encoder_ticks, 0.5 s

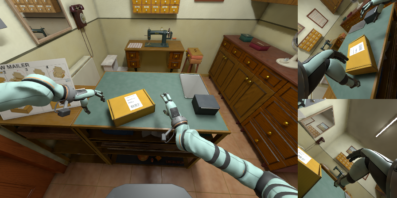R joints 24 36 -46 127 123 59 -124, 481 -74 150, 81 24 -53, 51 14 85, 70, tips 12 -2 105, 18 81 105, 3 81 105. L joints 72 94 -68 129 88 -45 41, 441 237 181, 9 -6 -99, -82 56 -11, 66, tips 12 0 104, 18 -79 105, 3 -79 105. Torso joints 274. Base. Head 0 40. Camera 125 1 543, 70 0 -71, 0 -100 0
2322,2460,1529,3496,3443,2723,633,70,12,-2,105,18,81,105,3,81,105,2868,3117,1270,3521,3048,1533,2512,66,12,0,104,18,-79,105,3,-79,105,274,0,0,2048,2047,2503

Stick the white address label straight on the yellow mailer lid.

2322,2460,1529,3497,3443,2724,633,71,12,-2,105,18,81,105,3,81,105,2866,3130,1272,3528,3046,1535,2518,70,13,2,104,18,-81,105,3,-81,105,274,0,0,2048,2048,2502
